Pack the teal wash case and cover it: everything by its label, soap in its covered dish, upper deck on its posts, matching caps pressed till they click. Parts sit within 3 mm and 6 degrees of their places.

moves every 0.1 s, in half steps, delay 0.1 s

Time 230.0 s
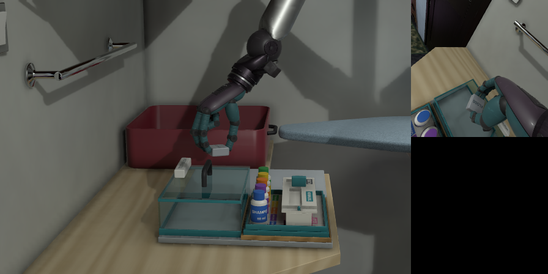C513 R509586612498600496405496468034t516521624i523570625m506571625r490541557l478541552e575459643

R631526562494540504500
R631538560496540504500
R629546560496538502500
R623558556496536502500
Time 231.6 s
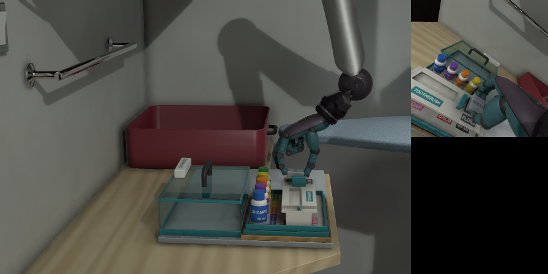C513 R551607631490599493401491514034t515522624i523570625m506571625r490542556l478542551e567473646

R506508504502502498500
R504508502508500490500
R500508498515500481500
R496508494513500481500t502517496r500501499
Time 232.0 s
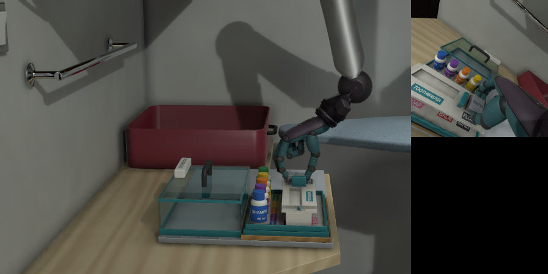C513 R552609632492599494401493515034t515522624i523570625m506571625r490542556l478542551e566475645

hold
hold
hold
hold
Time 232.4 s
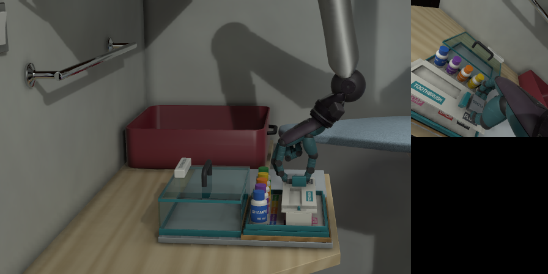C513 R551610631500600500401500515034t515522624i523570625m506571625r490543556l478542551e565472639

hold
R502498500t501513497i500494499m500494498
R502496500t500504499i500498499m500498499
Rt500499500i500501500m500501500
R502492500t500497500i500503500m500503500
R500478500t500495500i500505500m500505500
